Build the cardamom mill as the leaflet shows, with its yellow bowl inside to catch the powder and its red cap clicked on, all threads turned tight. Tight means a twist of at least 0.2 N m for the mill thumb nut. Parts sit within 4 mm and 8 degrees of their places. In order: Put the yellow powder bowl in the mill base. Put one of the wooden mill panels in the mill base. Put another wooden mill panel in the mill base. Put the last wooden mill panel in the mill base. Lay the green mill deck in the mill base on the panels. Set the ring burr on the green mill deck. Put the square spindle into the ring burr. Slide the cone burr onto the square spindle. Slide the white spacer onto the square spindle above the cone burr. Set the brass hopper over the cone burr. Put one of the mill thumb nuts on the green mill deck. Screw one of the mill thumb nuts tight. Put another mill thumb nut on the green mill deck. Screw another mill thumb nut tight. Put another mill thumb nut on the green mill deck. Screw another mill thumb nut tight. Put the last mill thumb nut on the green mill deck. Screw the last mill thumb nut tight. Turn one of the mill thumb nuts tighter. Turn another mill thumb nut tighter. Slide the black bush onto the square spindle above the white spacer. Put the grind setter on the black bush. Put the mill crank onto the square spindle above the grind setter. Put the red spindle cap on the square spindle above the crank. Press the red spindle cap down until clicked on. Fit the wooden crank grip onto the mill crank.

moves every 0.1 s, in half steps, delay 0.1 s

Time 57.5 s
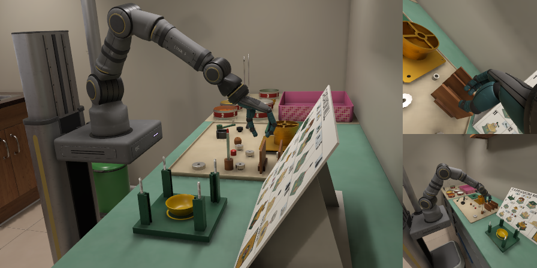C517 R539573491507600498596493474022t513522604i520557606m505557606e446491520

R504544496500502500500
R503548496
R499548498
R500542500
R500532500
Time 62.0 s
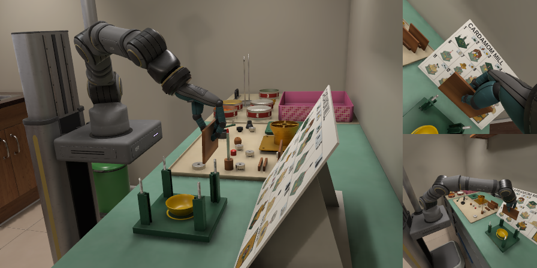C517 R502552424507600498596493472000t513533604i520544606m506545605e428505494

R489524479
R496516493
R499506498
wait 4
R501500502
hold
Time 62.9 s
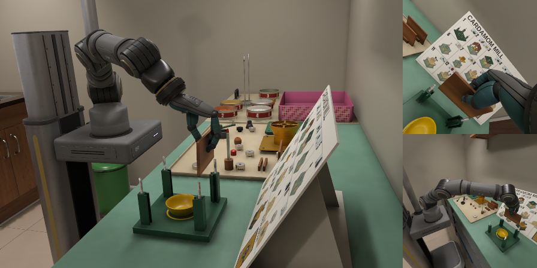C517 R500556420507600498596493472000t513533604i520544606m506545605e429510491

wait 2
R501500502499500498500
R500504500502500495500
R500508500501500493500
R500512500502500495500
R500512500
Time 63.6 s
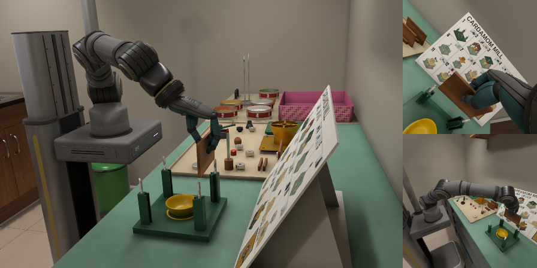C517 R500557420509600499596491472000t513533604i520544606m506545605e428510491

R500512500
R500512500
R501512502t506537475i494477486
R501512502
R503512501
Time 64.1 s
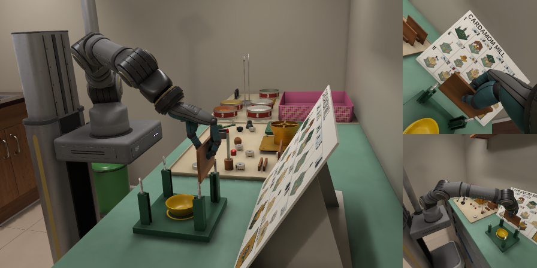C517 R500560420510599499596490472000t513533604i520544606m506545605e427511490

R500512500
R500512500
R500512500
R502512499
R500512500
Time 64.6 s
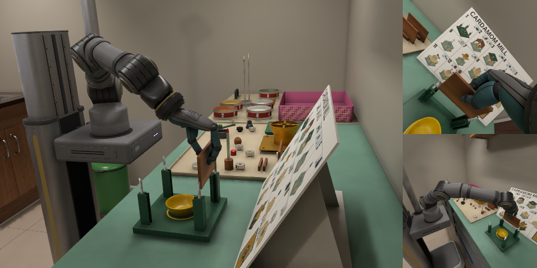C517 R500563420510599499595490472000t513533604i520544605m506544605e426511490

R501510502
R501510502
R500510500
R500512500
R500512500
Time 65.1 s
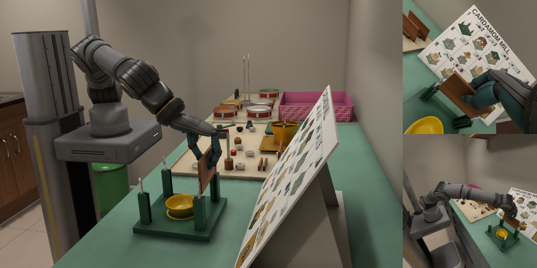C517 R500566420510599499596490472000t513533604i520544605m506544605e426512490

R501512502
R500512500
R500510500
hold
hold
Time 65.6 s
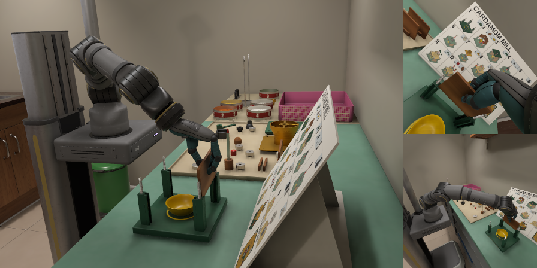C517 R499568419510599499595490472000t513533604i520544605m506544605e426513489

hold
R502516504
R502530504
R503548505
R504556503
R500554500
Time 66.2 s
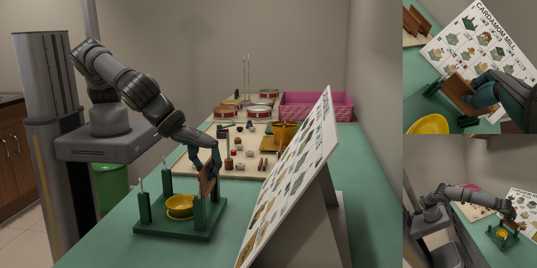C517 R500573420510599499596490472000t513533604i520544605m506544605e426514488

R500548500
R500536500
R501522502
R501512502
hold
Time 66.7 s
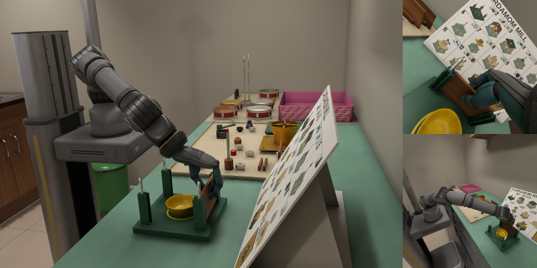C517 R500583420510599499595490472000t513533604i520544605m506544605e426518486

R500500500
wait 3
Rt504529484i495482491m498484490
Rt501511496i499494497m499494497
Rt500499500i500501500m500501500
Rt500499500m500501500
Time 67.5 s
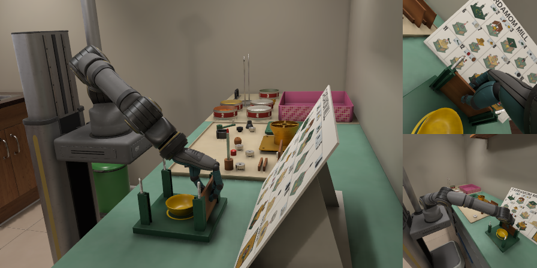C517 R500584420510599499596490472001t513532604i521545606m505545605e426519486

Rt500499500i499502500m500502500
Rt500498500i499502500m500502500
Rt500495499i499506499m500506499
Rt500490500i500510500m500510500
Rt500493500i500508500m500508500
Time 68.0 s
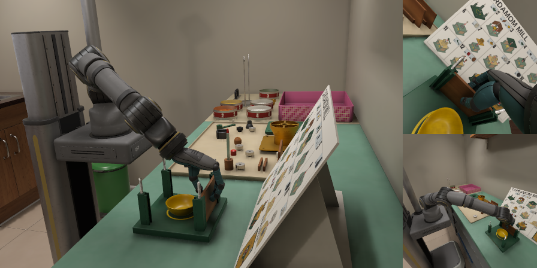C517 R500584420510599499596490472010t513528604i520550605m506550605e426519486

hold
hold
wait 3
R501488502
R501474502
R500456500
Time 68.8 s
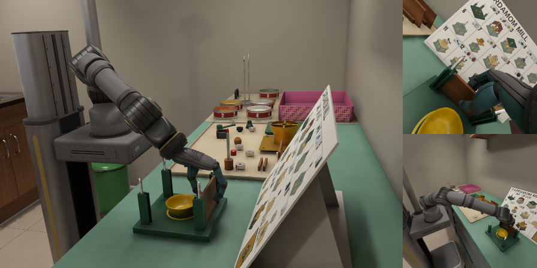C517 R500583420510599499596490472022t513522604i520556606m506557606e426518486

R503442501
R509428509
R517422521
R528426538
R539436550
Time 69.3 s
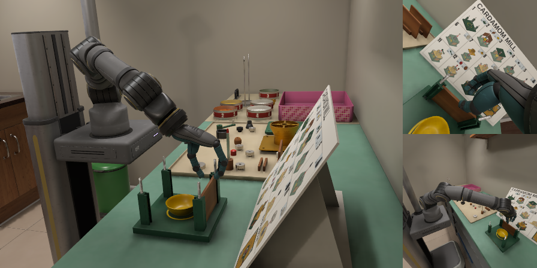C517 R501570421510599499596490472022t513522604i520556606m506557606e426512489

R552454568501498502500
R563470580
R570486590
R574494595
R574502595498500501500
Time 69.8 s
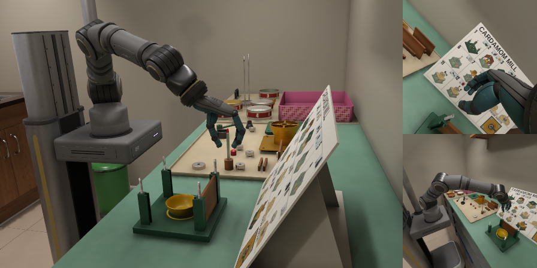C517 R513560437510600499596491473022t513522604i520556606m506557606e429501497

R574508595499500503500
R573514597
R573516596
R573518596500498500500
R573520593
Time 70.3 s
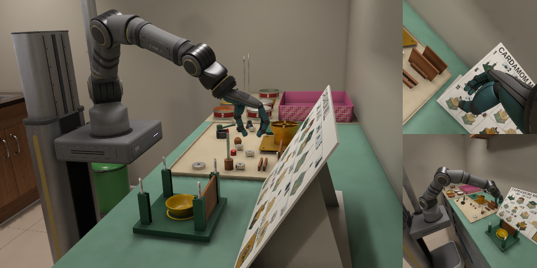C517 R530562459508600499596492473022t513522604i520556606m506557606e438496506

R573526591499498503500
R569532588
R560532580
R549530567
R538524548
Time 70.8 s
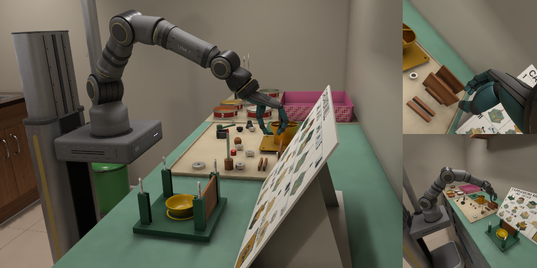C517 R546568480507600498596493474022t513522604i520556606m506557606e449496514

R528520533
R515512517
R506506508
R501500502
hold
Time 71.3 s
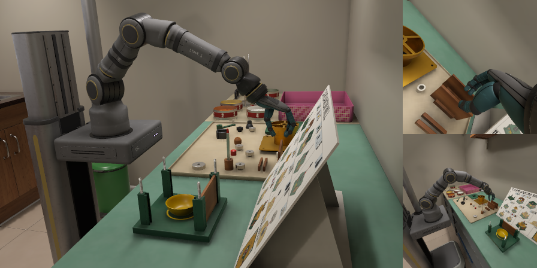C517 R552572487507600498596493474022t513522604i520556606m506557606e454498518

hold
hold
hold
R499500498
R498500496
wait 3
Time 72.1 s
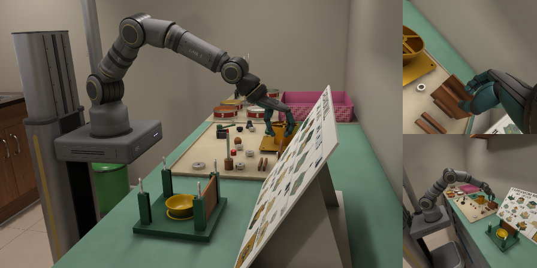C517 R551572487507600498596493474022t513522604i520556606m506557606e454498517

R500510500
R502524499499502503500
R502538499
R502546499
R501548497
R499548498
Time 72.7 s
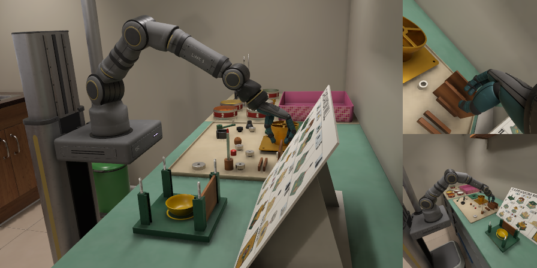C517 R552578487506600498596494473022t513522604i520556606m506557606e456500517

R500540500
R500532500
R500518500
hold
hold
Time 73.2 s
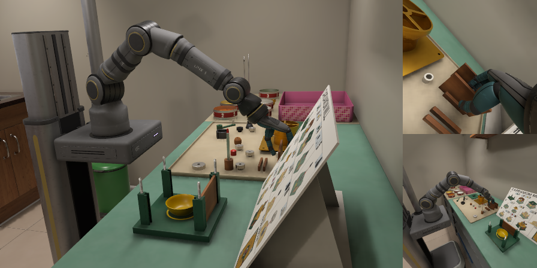C517 R552587487506600498596494473022t513522604i520556606m506557606e459504516

R499500498t499502501i500496500m500497500
Rt499504501i500494500m500494500
Rt500505500
Rt500506500i500494500m500494500
Rt500506500i500494500m500494500
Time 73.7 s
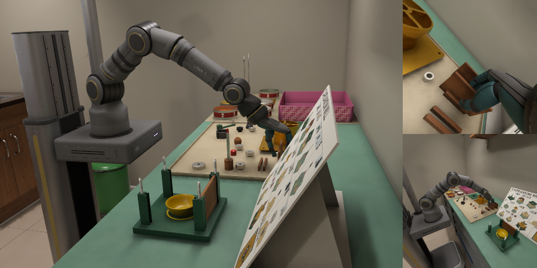C517 R552587487506600498596494473016t512524605i520552606m506553606e459504515

Rt500505500i500494500m500494500
Rt500505500i500493500m500494500
Rt500506499m500495499
Rt502516493i498492496m499492495
Rt504531483i496485492m498486491
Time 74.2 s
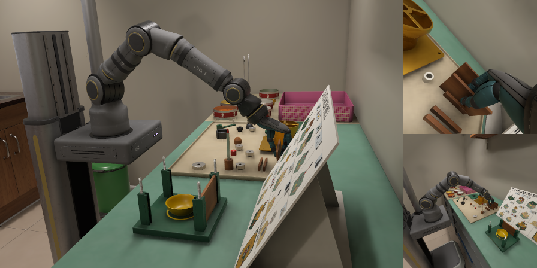C517 R552587487506600498596493473003t513530605i520545606m506545606e459504515

Rt507541472i494479487m498481486
hold
Rt507539474m498480487
Rm498480487
hold
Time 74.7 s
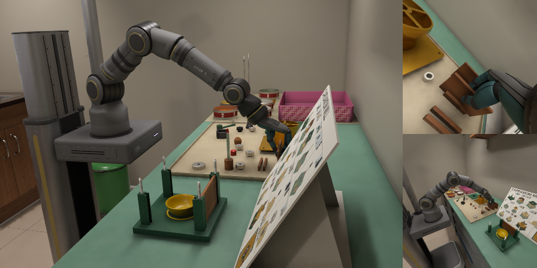C517 R552587487506600498596493473000t513533604i520544605m505545605e459504515

hold
R500484500500504500500
R499468498500506500500
R496446493500512500500
R495430485500518500500
R493412472500526500500
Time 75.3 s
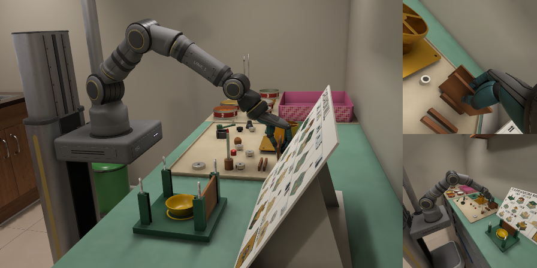C517 R552582486506600498595493470000t513532604i520544605m506544605e458501518

R490400458500534500500e488472529
R486398440500540500500e490478521
R479406423500542500500e496488513
R475418410500544500500e503498505
R468430400498544501500e506510495
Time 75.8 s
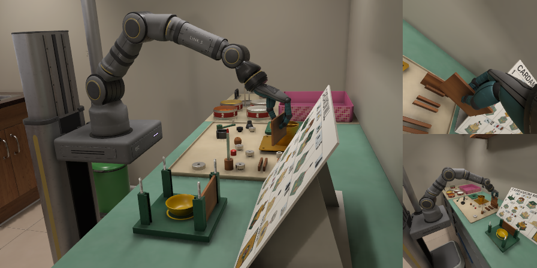C517 R549561475506600496584493445000t513532604i520544605m506544605e456495524

R462442394498544501500e510518484
R456452390498544501500e511524477
R449462389500546500500e511524472
R439470392500546500500e509526469
R429478395500544500500
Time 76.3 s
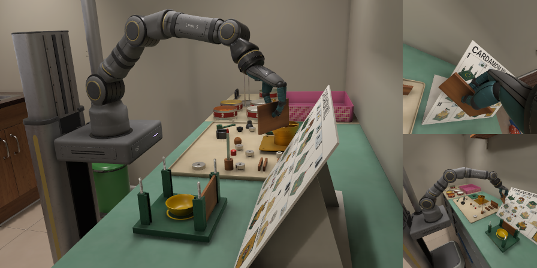C517 R540548451504600495559494420000t513532604i520544605m506544605e457499520

R421484401498544501500
R411490408498544501500
R404494416498544501500
R397500424500544500500
R392504431500546500500
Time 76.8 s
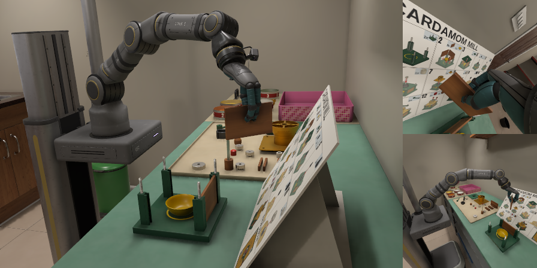C517 R521544429501600494527494404000t513532604i520544605m506544605e457503513

R387510440500546500500
R385516448498544501500
R390524454498542501500
R398532462501538502500
R415536469501532502500
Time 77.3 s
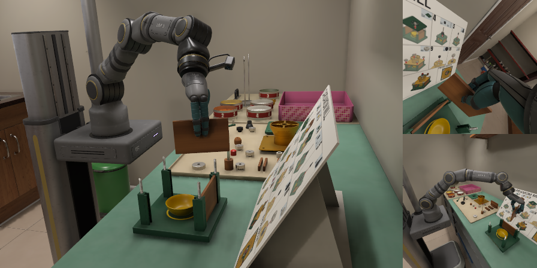C517 R495547415499600493492493401000t513532604i520544605m505544605e453502511

R433536478501526502500
R454532485500520500500
R470528490500512500500
R487518496498506501500
hold
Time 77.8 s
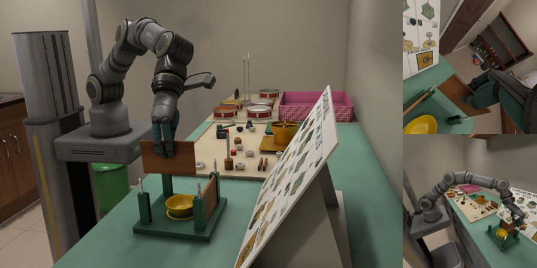C517 R481555410498600494473494404000t513532604i520544605m505544605e452503509

hold
R500498500
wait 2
R504502498502502499500
R505506497502504499500
R505510497
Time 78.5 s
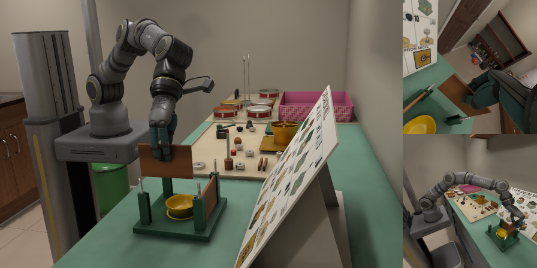C517 R480556409498600494472493404000t513532604i520544605m505544605e452503509

R504510498
R503512501
R501512502
R500512500
R500512500
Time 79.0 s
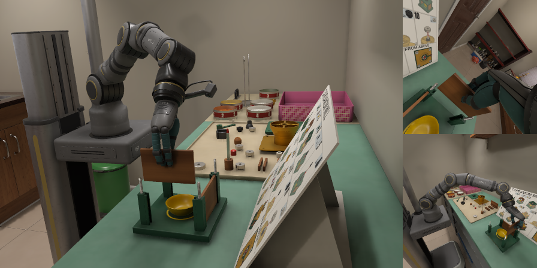C517 R481559409498600494470494405000t513532604i520544605m505544605e453505508

R500514500
R500512500
R500512500
R500512500
R500512500
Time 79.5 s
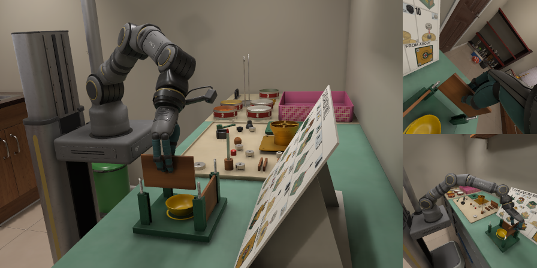C517 R481562409498600494470494405000t513532604i520544605m505544605e453505508

R500512500
R500512500
R500514500
R500514500
R501512502
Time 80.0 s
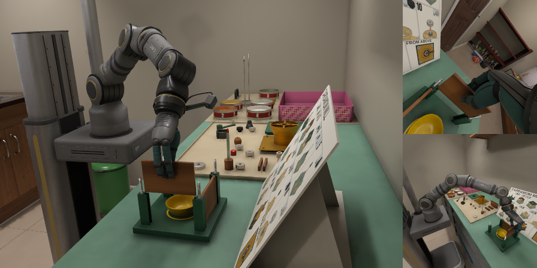C517 R481565409498600494470494405000t513532604i520544605m505544605e454506507

R501512502
R500510500
R500508500
hold
hold
